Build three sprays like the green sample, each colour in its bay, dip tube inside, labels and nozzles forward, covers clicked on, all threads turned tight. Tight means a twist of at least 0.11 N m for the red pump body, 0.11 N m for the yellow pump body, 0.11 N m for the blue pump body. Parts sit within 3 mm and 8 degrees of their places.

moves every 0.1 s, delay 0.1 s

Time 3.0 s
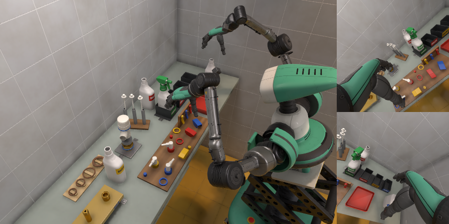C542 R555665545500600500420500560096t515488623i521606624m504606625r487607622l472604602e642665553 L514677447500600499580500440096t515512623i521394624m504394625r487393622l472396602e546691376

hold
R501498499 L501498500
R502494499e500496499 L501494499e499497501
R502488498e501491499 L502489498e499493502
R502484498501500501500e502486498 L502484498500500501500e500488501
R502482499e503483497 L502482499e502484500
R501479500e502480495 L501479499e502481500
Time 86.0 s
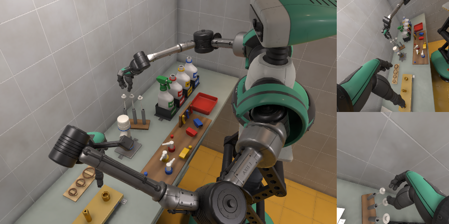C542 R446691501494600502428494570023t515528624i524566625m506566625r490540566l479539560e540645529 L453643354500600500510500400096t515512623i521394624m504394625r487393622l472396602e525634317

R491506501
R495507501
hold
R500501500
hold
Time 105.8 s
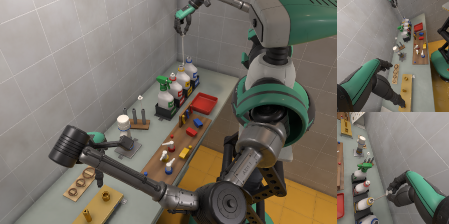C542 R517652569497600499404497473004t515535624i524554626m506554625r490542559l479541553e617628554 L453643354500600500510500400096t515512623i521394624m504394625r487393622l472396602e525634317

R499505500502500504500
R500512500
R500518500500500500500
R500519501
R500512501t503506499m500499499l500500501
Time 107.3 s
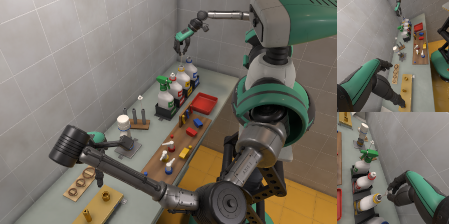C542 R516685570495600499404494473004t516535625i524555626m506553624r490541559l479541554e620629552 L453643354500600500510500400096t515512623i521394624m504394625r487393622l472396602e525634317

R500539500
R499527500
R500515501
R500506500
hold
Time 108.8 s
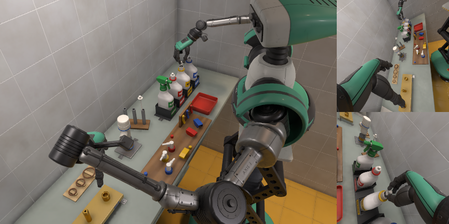C542 R516694569495600498404495473008t515533625i524557626m506555624r490541559l479541554e618629553 L453643354500600500510500400096t515512623i521394624m504394625r487393622l472396602e525634317

R476477467500500499500t500495500m500509501r500500503l500499504
R471480461t500498500i500505500m500506501r499500504l500499504
R468485457501500499500i500501500l501499503
R468488456r500500502l500500501
R468491456500500499500r500500502l500500501
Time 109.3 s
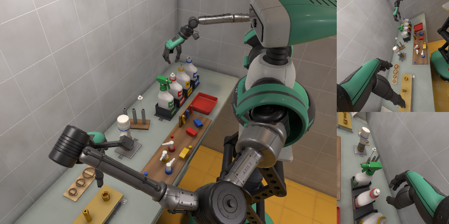C542 R502684550497600499404497473023t515527625i524566625m506565625r490541564l479539559e611629555 L453643354500600500510500400096t515512623i521394624m504394625r487393622l472396602e525634317

R468494456500500499500l500500501
R467497456r500499501e461501502
R467499456501499499500r500499501e458499500
R467501456e457499497
R468506456e456502494
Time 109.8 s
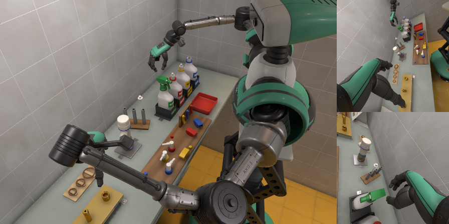C542 R484682527499600500404499472023t515527625i524566625m506566625r490540566l478539560e592630557 L453643354500600500510500400096t515512623i521394624m504394625r487393622l472396602e525633317

R468507456500500500500e457503491
R469511457e454502487
R470514459501500500500e457502485
R472517463501500500500e461508483
R478518471e470508485
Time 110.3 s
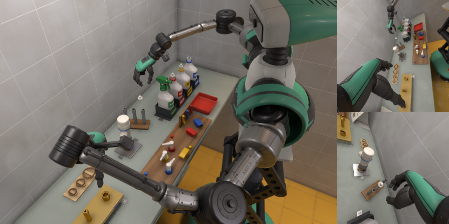C542 R467688504500600501404501472023t515527625i524566625m506566625r490540566l478539560e568631551 L453644354500600500510500400096t515512623i521394624m504394625r487393622l472396602e525634317

R486518481500500500500
R495513492
R499504498
hold
hold
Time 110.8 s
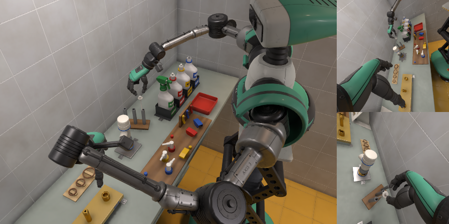C542 R462694497501600501404501472023t515527625i524566625m506566625r490540566l478539560e558634546 L453643354500600500510500400096t515512623i521394624m504394625r487393622l472396602e525634317

hold
hold
R500501500
R500509501500501500500
R501517501t500504500i500498500m500497500
R501517500t500506500i500495500m500495500
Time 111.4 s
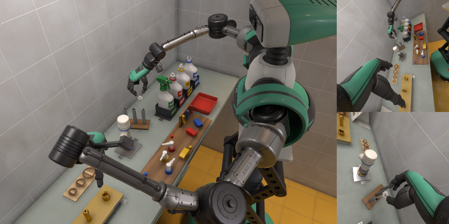C542 R462696497500600501404501472023t515527625i524566625m506566625r490540566l478539560e558635546 L453643354500600500510500400096t515512623i521394624m504394625r487393622l472396602e525634317

R500511500t500506500m500495500
R499504500t500506500i500495500m500495500
R500501500t500506500i500495500m500495500
Rt500506500i500495500m500495500
Rt500501499i500495500m500495500
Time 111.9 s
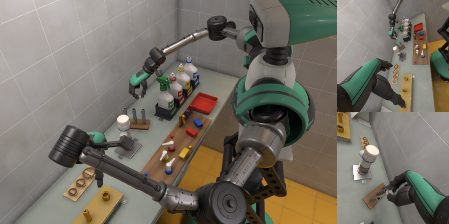C542 R462701497501600501404501473009t515535625i524559625m506558625r490540566l478539560e558637546 L453643354500600500510500400096t515512623i521394624m504394625r487393622l472396602e525634317

R500500500i500499500m500495500
Rt500504499i499499500m500500499
Rt500511498i499498499m500500499r500500499l501500499
Rt500512498i499497499m500500499r500500497l501500497
Rt500508498m500498499
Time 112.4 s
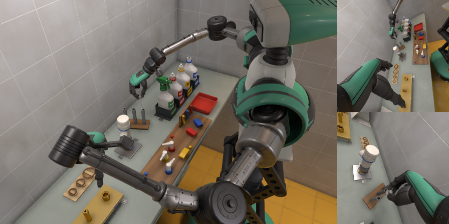C542 R462701497500600501404501473005t515536625i524557626m506555625r490540566l479539560e558637546 L453644354500600500510500400096t515512623i521394624m504394625r487393622l472396602e525634317

Rt501507498m500497499r500500497l500500497
Ri499495498r500500497l500500498
Rl500501498
Rr500501498l500501498
R500501500t501508497
Rm500497498r500501498l500501499
hold
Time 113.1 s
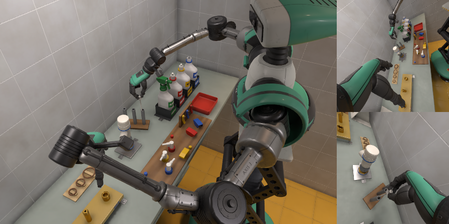C542 R462701497500600501404501473004t515537625i524557626m506555625r490541559l478541554e558637546 L453643354500600500510500400096t515512623i521394624m504394625r487393622l472396602e525634317

Rr500501499l500500499
Rt501509498r500501499
R500492500
R499478500l501500499
R498465499
R498458499
R499455499e500482501
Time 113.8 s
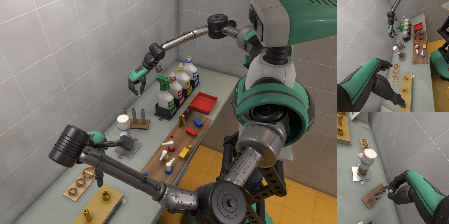C542 R462695497500600501404501473004t515538625i524557626m507556625r490542558l478541553e558635546 L453644354500600500510500400096t515512623i521394624m504394625r487393622l472396602e525634317

R499454499e499481500
R499453500e499483499
R498450502499500501500e499484499
R501450506e502482499
R505451513e506484502
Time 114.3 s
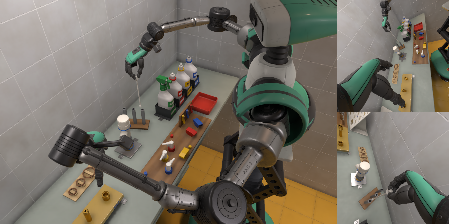C542 R461668497500600501404500473004t515538625i524557626m507556625r490542558l479541552e558625546 L453643354500600500510500400096t515512623i521394624m504394625r487393622l472396602e525633317

R509451522
R514459531500500500500
R518466537
R521473541
R524480544500500500500
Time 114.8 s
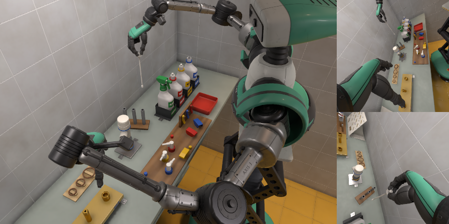C542 R467645510499600501404499473004t515538625i524557626m507556625r490542558l479541552e565620549 L453644354500600500510500400096t515512623i521394624m504394625r487393622l472396602e525633317

R526485545499500501500
R527489546
R528493546t502509497m499496499r500500499l500501500
R529497546
R530499545500500500500
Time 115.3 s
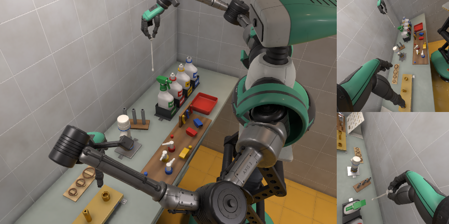C542 R480638534498600500404498473004t515538625i524557626m506556625r490542558l479541552e581622555 L453643354500600500510501400096t515512623i521394624m504394625r487393622l472396602e525633317

R531501545
R532502544
R533505543500500500500
R533506543
R533507542
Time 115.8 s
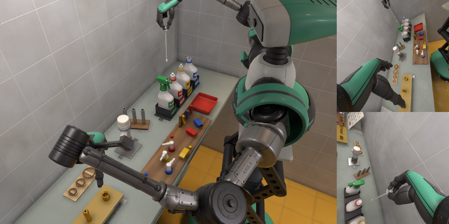C542 R497639557497600499404497472003t515538625i524558626m506555625r490542557l478542552e597625557 L453643354500600500510500400096t515512623i521394624m504394625r487393622l472396602e525633317

R534509541500500500500
R535511540
R536511539
R535514538
R534516535e517505497
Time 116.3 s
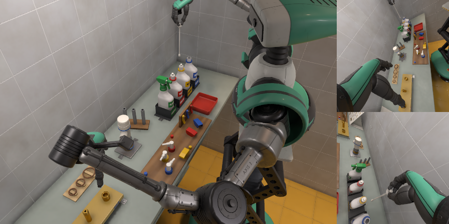C542 R514643577496600499404496472003t515538625i524558626m506554625r490542557l478542552e610627555 L453643354500600500510500400096t515512623i521394624m504394625r487393622l472396602e525633317

R530518529e513505498
R522519520e512505498
R512514511e508502498
R504507504e503501499
R501502501
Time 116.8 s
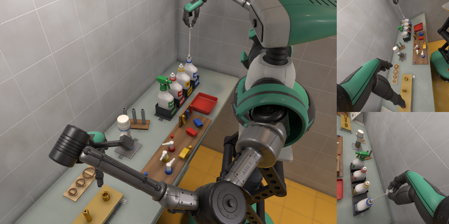C542 R529652592496600499404496472003t515538625i524558626m506554625r490542557l478542552e617629554 L453643354500600500510500400096t515512623i521394624m504394625r487393622l472396602e525634318

hold
hold
R499498500
Rt501507498i499493498m500498499
R499504500
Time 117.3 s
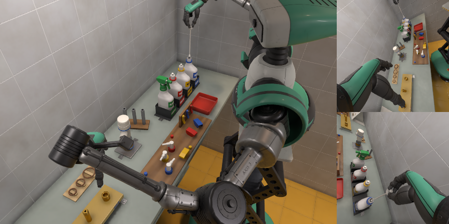C542 R529653592497600499404497472003t515538625i524558626m506554625r490542557l478542552e617629554 L453643354500600500510500400096t515512623i521394624m504394625r487393622l472396602e525634317

R500512500
R500518500
R500519500
R500513500
hold
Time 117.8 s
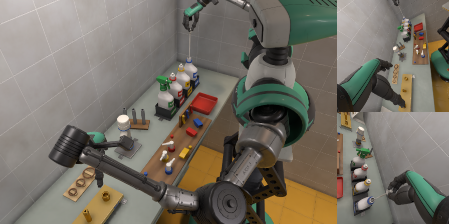C542 R529659592497600499404497472003t515538625i524557626m506554625r490542557l478542552e618629553 L453643354500600500510500400096t515512623i521394624m504394625r487393622l472396602e525634318

hold
hold
hold
R500518500
R500537500
R501546500
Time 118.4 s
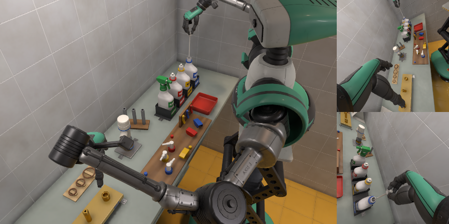C542 R529666592497600499404497472003t515538625i524557626m506554625r490542557l478542552e619629553 L453643354500600500510500400096t515512623i521394624m504394625r487393622l472396602e525634318

R501546500
R500545500500500501500
R500544500
R500543500
R500539500
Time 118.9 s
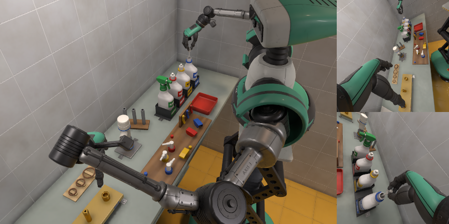C542 R529690592496600499404496472003t515538625i524557626m506554625r490542557l478542552e619630553 L453643354500600500510500400096t515512623i521394624m504394625r487393622l472396602e525634318

R500527501
R501515500
hold
R500501499
hold
